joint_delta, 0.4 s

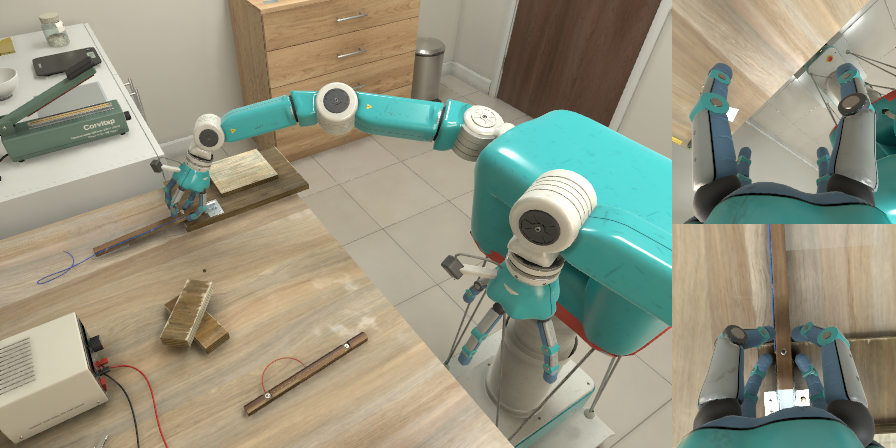R joints 94 65 -111 33 -44 51 -64, 685 -596 46, 51 -3 -86, -65 -67 -36, 36, tips 0 -21 122, 20 0 122, 0 28 123, -29 0 123. L joints 124 58 -76 99 -57 100 -19, 419 149 255, 0 1 -100, 0 -100 -1, 126, tips 0 73 123, 73 0 123, 0 -73 123, -73 0 123. Torso joints 247. Camera 805 364 797, -37 -64 -67, -86 51 -1

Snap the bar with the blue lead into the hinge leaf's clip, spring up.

R511504498502495508503499t500497501i504500501m500496501r505500500
